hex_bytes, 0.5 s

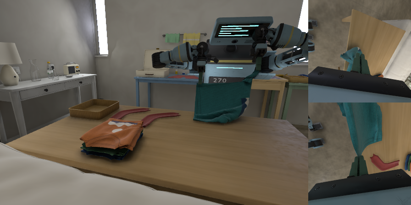R 283 173 1068, -8 96 -26, -29 -27 -92, 2. L 576 82 979, -13 91 -39, -27 -41 -87, 2. Base. Camera 354, 0 27 96, 100 0 0

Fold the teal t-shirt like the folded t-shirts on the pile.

800800800800800800F7D800800800800800800FA65BD800800
